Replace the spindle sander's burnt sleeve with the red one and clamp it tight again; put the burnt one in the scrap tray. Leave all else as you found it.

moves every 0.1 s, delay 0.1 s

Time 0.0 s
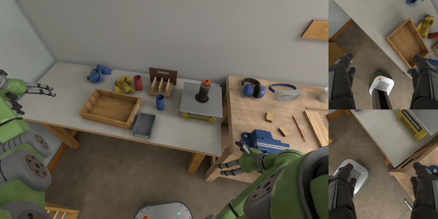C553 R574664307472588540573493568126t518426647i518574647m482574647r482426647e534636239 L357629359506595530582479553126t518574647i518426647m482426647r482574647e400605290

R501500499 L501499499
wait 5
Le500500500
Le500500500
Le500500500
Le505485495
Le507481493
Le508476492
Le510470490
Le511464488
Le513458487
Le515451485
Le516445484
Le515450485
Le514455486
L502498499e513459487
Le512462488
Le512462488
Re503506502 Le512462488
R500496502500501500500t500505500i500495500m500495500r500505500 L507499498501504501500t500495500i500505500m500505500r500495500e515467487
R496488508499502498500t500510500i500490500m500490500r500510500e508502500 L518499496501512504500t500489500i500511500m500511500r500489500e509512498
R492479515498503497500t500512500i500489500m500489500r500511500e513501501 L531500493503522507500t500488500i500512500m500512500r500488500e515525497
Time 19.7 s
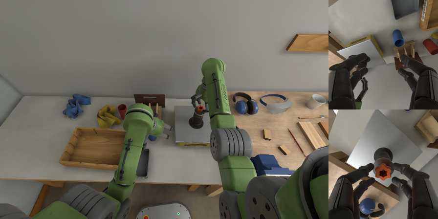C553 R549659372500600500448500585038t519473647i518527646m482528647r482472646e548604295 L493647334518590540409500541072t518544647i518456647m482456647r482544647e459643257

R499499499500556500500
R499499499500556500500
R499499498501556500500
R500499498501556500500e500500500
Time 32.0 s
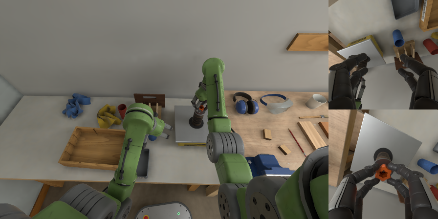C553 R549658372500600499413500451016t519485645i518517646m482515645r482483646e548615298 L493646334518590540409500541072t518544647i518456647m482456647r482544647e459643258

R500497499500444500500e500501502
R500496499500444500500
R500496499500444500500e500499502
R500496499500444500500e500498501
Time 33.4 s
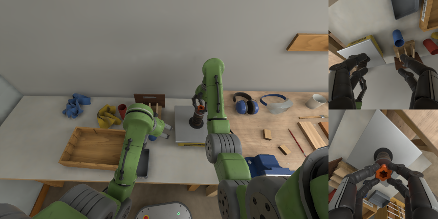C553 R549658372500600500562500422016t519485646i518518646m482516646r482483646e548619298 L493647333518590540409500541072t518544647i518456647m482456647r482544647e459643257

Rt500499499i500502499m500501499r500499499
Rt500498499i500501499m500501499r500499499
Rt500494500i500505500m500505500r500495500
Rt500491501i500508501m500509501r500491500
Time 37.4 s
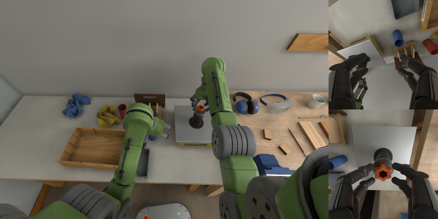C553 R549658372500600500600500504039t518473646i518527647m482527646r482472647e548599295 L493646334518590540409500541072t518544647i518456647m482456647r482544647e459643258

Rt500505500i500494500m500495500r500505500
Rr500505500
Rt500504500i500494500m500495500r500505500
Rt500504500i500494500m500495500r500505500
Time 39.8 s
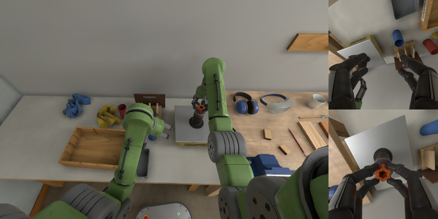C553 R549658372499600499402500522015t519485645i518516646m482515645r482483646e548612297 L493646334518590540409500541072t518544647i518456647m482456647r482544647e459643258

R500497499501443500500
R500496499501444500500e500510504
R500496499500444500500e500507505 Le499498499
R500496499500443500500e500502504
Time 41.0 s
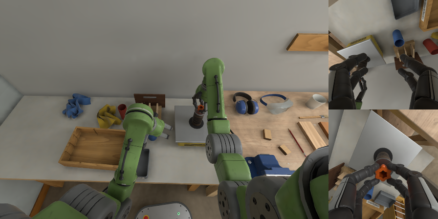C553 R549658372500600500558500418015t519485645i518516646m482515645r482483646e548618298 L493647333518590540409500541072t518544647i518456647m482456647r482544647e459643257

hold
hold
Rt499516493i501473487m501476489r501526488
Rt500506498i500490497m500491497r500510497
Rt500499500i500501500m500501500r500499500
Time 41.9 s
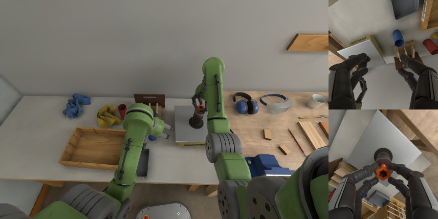C553 R549657372500600500562500422021t519482646i518519647m482519646r482481646e548618299 L493647334518590540409500541072t518544647i518456647m482456647r482544647e459643258

Rt500492501i500510500m500509500r500491500
Rt499493501i500508500r500493501
Rm500505501
R500500498500504500500t499498501i500501500
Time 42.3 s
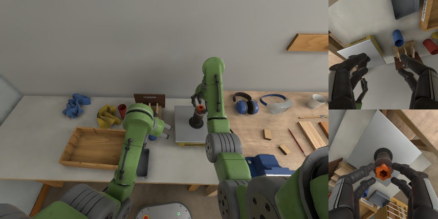C553 R549657372500600500562500422037t519474646i518527647m482526646r482473646e548618299 L493647334518590540409500541072t518544647i518456647m482456647r482544647e459643257

R500499498500523500500
R500499499500543500500t500499500
R500499499500554500500
R499500498500556500500
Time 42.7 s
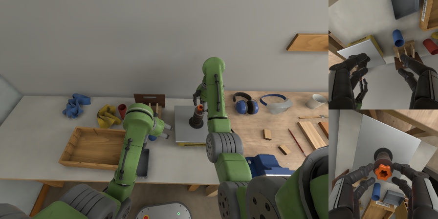C553 R549657372500600500526500403038t518473647i518527647m482527647r482473647e548617298 L493647334518590540409500541072t518544647i518456647m482456647r482544647e459643258

R499499498500556500500
R499499499500556500500
R500499499500556499500e500494500
R500499499500556499500
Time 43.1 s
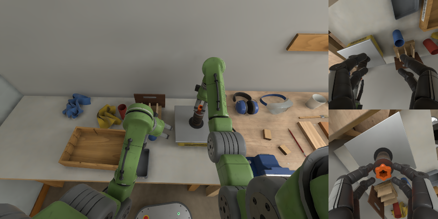C553 R549657372500600500447500415039t518473646i518527647m482527647r482473647e548613297 L493647334518590540409500541072t518544647i518456647m482456647r482544647e459643258

R499499499500556500500
R499499499500556500500
R499499498500556500500
R499499498500556500500
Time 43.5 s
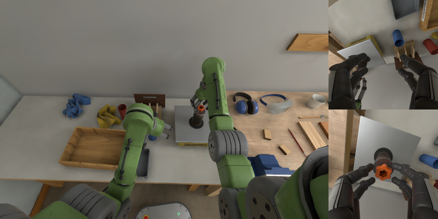C553 R549657372500600500402500480039t518473646i518527647m482527647r482473647e548609296 L493647334518590540409500541072t518544647i518456647m482456647r482544647e459643258

R500500499500556500500
R500499499500556500500
R500499499500556500500e500494500
R499499498500555500500
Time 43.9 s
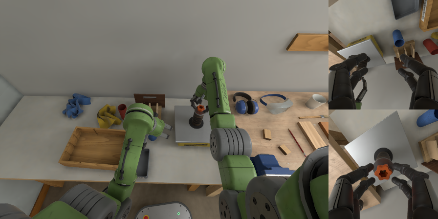C553 R549657372500600499418500557039t518473646i518527647m482527647r482473647e548605296 L493647334518590540409500541072t518544647i518456647m482456647r482544647e459643258

R499499499501556500500
R499499499501556500500
R499500498500556500500
R500499498500556500500
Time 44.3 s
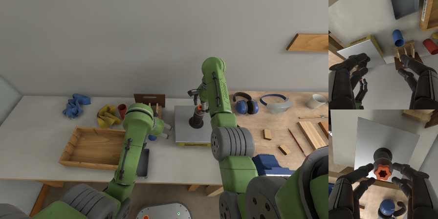C553 R549658372500600500485500599039t518473646i518527647m482527647r482473647e548602295 L493647334518590540409500541072t518544647i518456647m482456647r482544647e459643258

R500499499500556500500e500496501
R500499499500556500500
R499499499500556500500e500501501
R499499499500556500500 Le499498499
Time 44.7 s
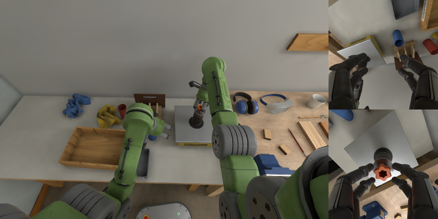C553 R549657372500600500562500579039t518473646i518527647m482527647r482473647e548599295 L493646334518590540409500541072t518544647i518456647m482456647r482544647e459643258

R499500498500556500500e500503501
R499499499501552500500
R499500498500533500500
R499498499500513500500
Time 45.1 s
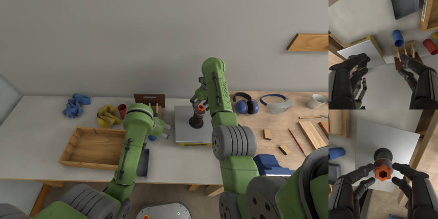C553 R549658372500600500599500515039t518473646i518527647m482527647r482473647e548599295 L493647334518590540409500541072t518544647i518456647m482456647r482544647e459643258

hold
hold
R500500498t500502500i500497500m500497500r500503500
Rt500505500i500495500m500494500r500505500e500504501
Ri500495500r500505500
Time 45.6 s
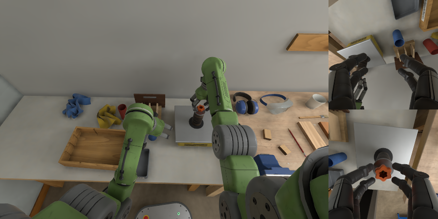C553 R549658372500600500599500510038t518473646i518527647m482527647r482473647e548598295 L493647334518590540409500541072t518544647i518456647m482456647r482544647e459643258

Rt500505500i500495500m500494500r500505500
Rt500505500i500495500m500494500r500505500
Ri500495500m500494500r500505500
Rt500504500i500495500m500494500r500505500
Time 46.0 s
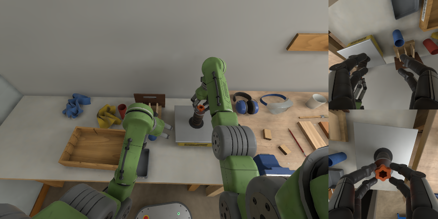C553 R549657372500600500599500510026t518479646i518521647m482520647r482479647e548599295 L493646334518590540409500541072t518544647i518456647m482456647r482544647e459643258

Rt500505500i500495500m500497500r500506500
R499499499500497500500t500499500i500495500m500499499r500501499
R499499499500478500500t500505498i500492497m500490496r500509497
R500499499500457500500t500514494i500479490m500476489r500522490
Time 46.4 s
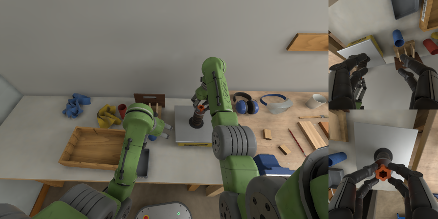C553 R549657372500600500599500512020t518482647i518518647m482518648r482482647e548599295 L493646334518590540409500541072t518544647i518456647m482456647r482544647e459643258

R500499499500446500500t500523489i500468482m500466482r500534482
R499498499501444500500t500524488i500467481m500465480r500536480
R499497498501444500500m500467481e500512502
R499497498500444500500 Le499497499
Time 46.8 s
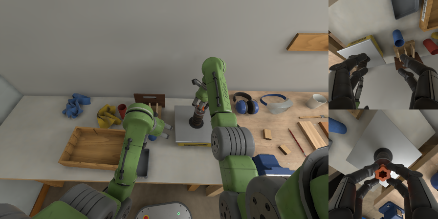C553 R549658372500600500569500573016t519484646i518515646m482515646r482483646e548602295 L493646334518590540409500541072t518544647i518456647m482456647r482544647e459643258

R499497499500444500500t499522489i500467482
R499497499501444500500
R500497498501444500500e500511503
R500497498500445500500
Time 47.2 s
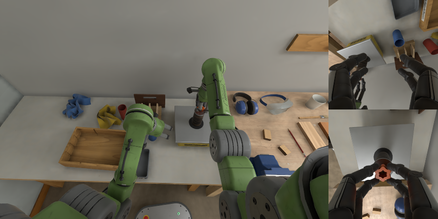C553 R549658372500600500495500600015t519484645i518516646m482515646r482483646e548607295 L493647333518590540409500541072t518544647i518456647m482456647r482544647e459643257

R500497499500445500500
R500497499500444500500
R500497498500444500500
R500497499500444500500
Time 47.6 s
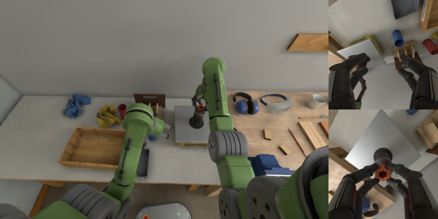C553 R549658372500600500425500566016t519484645i518516646m482515646r482483646e548610296 L493646333518590540409500541072t518544647i518456647m482456647r482544647e459643257

R500497499500444500500e500510505
R500496499500444500500 Le500498499
R500496499500444500500
R500496499501445500500
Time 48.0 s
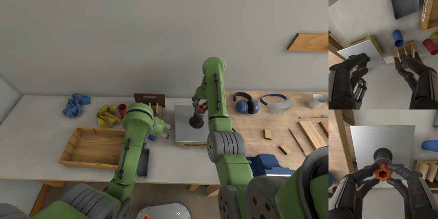C553 R549657372500600499400500490016t519484645i518516646m482515646r482483646e548614297 L493646334518590540409500541072t518544647i518456647m482456647r482544647e459643258

R500496499501445500500
R500496499500444500500
R500496499500444500500e500500503
R500496499501448500500e500496501
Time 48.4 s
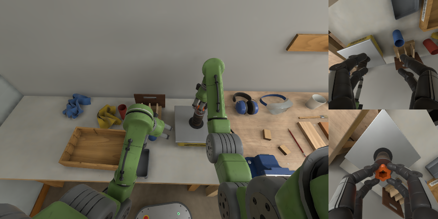C553 R549658372500600499438499422016t519484645i518516646m482515646r482483646e548617298 L493647334518590540409500541072t518544647i518456647m482456647r482544647e459643257

R500497499501467500500
R500499498500487499500
R500500499
hold
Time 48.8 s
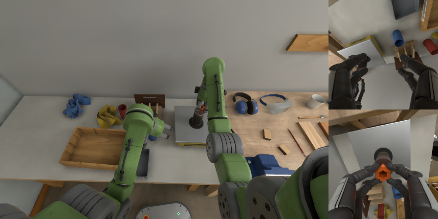C553 R549657372500600500483500401015t519484645i518516646m482515646r482483646e548616298 L493647334518590540409500541072t518544647i518456647m482456647r482544647e459643258

R500499499
R500491498
R501483497e501485500
R507482491e503483494
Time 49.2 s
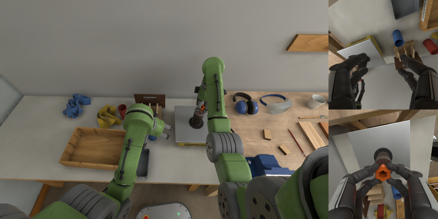C553 R549656372501600500483500401015t519484645i518516646m482515646r482483646e548616298 L493647334518590540409500541072t518544647i518456647m482456647r482544647e459643257

R514486483e506487487
R522492474e508492479
R528497468e509494472
R533504463e510497468
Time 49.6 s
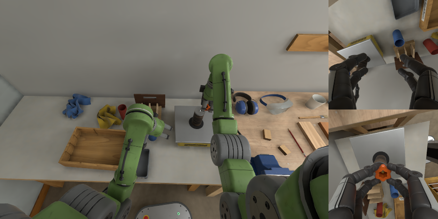C553 R555650366501600500483500401015t519484645i518516646m482515646r482483646e550610292 L493647334518590540409500541072t518544647i518456647m482456647r482544647e459643257

R534512463i501467481m501467482r501534481e509505468
R528528469
R519542479499500500500
R509550489
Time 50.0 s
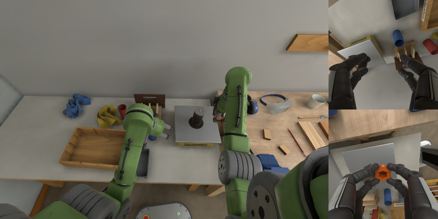C553 R568656353500600501483501401015t519484645i518516646m482515646r482483646e553613279 L493647334518590540409500541072t518544647i518456647m482456647r482544647e459643258

R503551496
R499546499
R499539499
R499530499
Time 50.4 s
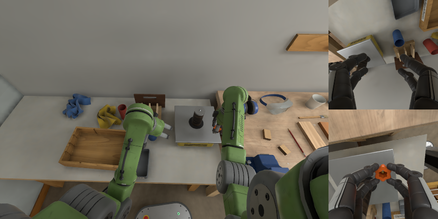C553 R571677350500600499483499401015t519484645i518515646m482515646r482483646e554623275 L493647334518590540409500541072t518544647i518456647m482456647r482544647e459643257

R499523498
R498517498
R498513499
R499508500i501467481m501467482r501534481
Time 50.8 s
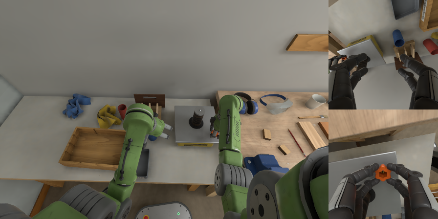C553 R571688350500600499483499401015t519484645i518515646m482515646r482483646e553627275 L493647334518590540409500541072t518544647i518456647m482456647r482544647e459643258

Ri501467481m501467482r501534481
Ri501467481m501467482r501534481
Ri501467481m501467482r501534481
Rt499517493i501474487m501474488r501527487
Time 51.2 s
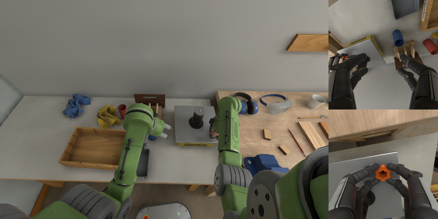C553 R571690350500600500483500401015t519484645i518515646m482515646r482483646e553628275 L493647334518590540409500541072t518544647i518456647m482456647r482544647e459643257

Rt500506498i500491497m500491497r500510497
Rt500499500i500501500m500501500r500499500
Rt500499500i500501500r500499500
Rt500498500i500501500m500501500r500499500
Rt500498500i500501500m500502500r500498500
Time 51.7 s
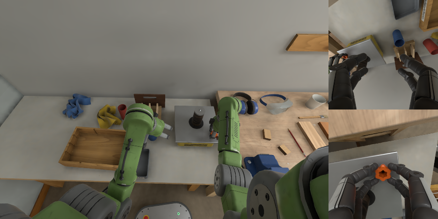C553 R571690350500600500483500401020t519482646i518518646m482517647r482481647e553628275 L493647334518590540409500541072t518544647i518456647m482456647r482544647e459643258

Rt500494500i500506500m500507500r500494500
Rt499487500i500514500m500515499r500487499
Rt499482501i500518500m500518500r500483500
Rt499481501i500519500m500519500r500482500
